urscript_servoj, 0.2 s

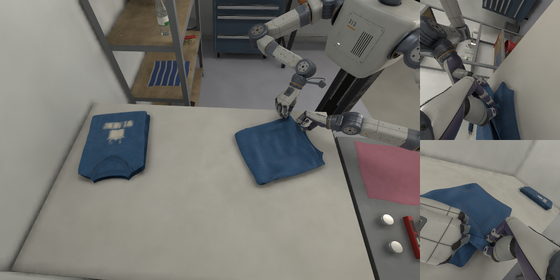R joints 65 24 -88 120 27 -83 96, 454 47 853, 2 24 -97, 100 8 4, 1, tips 16 34 126, 21 51 126, 3 49 126, -13 47 122, -28 49 109. L joints 27 64 -57 127 61 -22 -49, 442 118 832, 61 -22 -76, 6 97 -24, 0, tips 15 -32 124, 18 -46 124, 6 -45 63, -10 -43 56, -22 -42 51. Torso joints 650. Base. Camera 1064 439 1641, -24 -48 -84, -88 48 -2
servoj([1.1373, 0.4124, -1.5338, 2.1017, 0.4671, -1.4446, 1.6762]) # right
rq_move(252) # right
set_thumb([0.016, 0.034, 0.126]) # right
set_index([0.021, 0.051, 0.126]) # right
set_middle([0.003, 0.049, 0.126]) # right
set_ring([-0.013, 0.047, 0.122]) # right
set_little([-0.028, 0.049, 0.109]) # right
servoj([0.4780, 1.1099, -0.9987, 2.2140, 1.0571, -0.3866, -0.8514]) # left
rq_move(255) # left
set_thumb([0.015, -0.032, 0.124]) # left
set_index([0.018, -0.046, 0.124]) # left
set_middle([0.006, -0.045, 0.063]) # left
set_ring([-0.010, -0.043, 0.056]) # left
set_little([-0.022, -0.042, 0.051]) # left
set_torso([0.650])
set_base([0.000, 0.000, 0.0000])

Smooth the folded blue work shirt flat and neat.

servoj([1.1383, 0.4139, -1.5333, 2.1021, 0.4696, -1.4441, 1.6735]) # right
rq_move(255) # right
set_thumb([0.015, 0.042, 0.124]) # right
set_index([0.021, 0.046, 0.124]) # right
set_middle([0.004, 0.047, 0.125]) # right
set_little([-0.028, 0.050, 0.109]) # right
servoj([0.4802, 1.1141, -1.0005, 2.2129, 1.0642, -0.3834, -0.8569]) # left
set_thumb([0.020, -0.072, 0.104]) # left
set_index([0.026, -0.011, 0.099]) # left
set_ring([-0.010, -0.044, 0.055]) # left
set_little([-0.021, -0.041, 0.052]) # left
set_base([0.000, 0.000, -0.0001])
